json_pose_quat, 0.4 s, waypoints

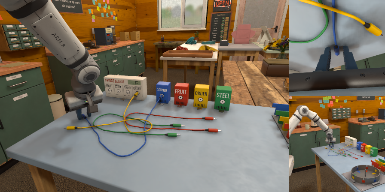R 594 355 17, 14 48 -86, -96 27 -1, 26. Camera 290 -189 312, 72 59 -37, 62 -78 -4
{"arm": {"position": [0.594, 0.355, 0.017], "rotation": [0.211, -0.586, 0.767, 0.154], "gripper": 0.026}}

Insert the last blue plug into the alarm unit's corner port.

{"arm": {"gripper": 0.000}}
